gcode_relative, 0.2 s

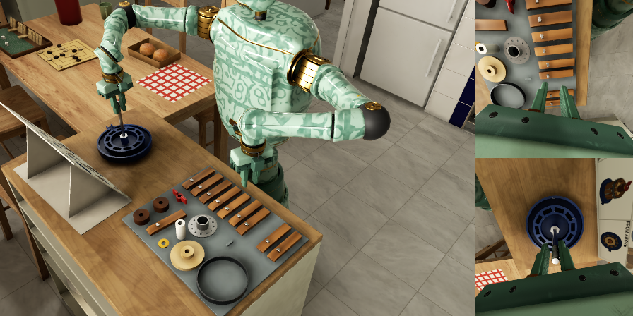R 462 -262 174, -1 1 -100, 100 7 -1, 19. L 383 300 180, 0 -1 -100, -95 32 0, 24. Base. Camera 1035 870 1033, -54 -52 -66, -71 70 4

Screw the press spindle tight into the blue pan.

T1 G91 G1 X-0.3 Y-0.4 Z0.0 A0.0 B0.2 C23.4 S19.1
